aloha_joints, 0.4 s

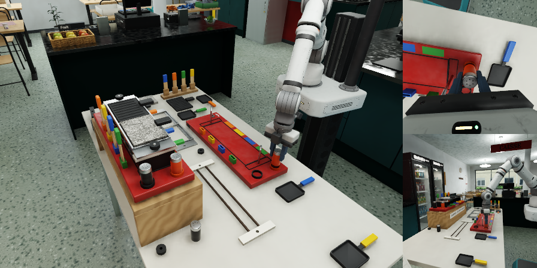R joints -41 46 99 0 35 19, 480 370 91, 0 0 -100, -39 92 0, 31. Torso joints 611. Base. Camera 1043 993 719, -31 -77 -56, -93 38 0
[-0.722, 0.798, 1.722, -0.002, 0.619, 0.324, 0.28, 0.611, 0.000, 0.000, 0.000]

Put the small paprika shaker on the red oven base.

[-0.722, 0.819, 1.717, 0.000, 0.603, 0.322, 0.00, 0.611, 0.000, 0.000, 0.000]
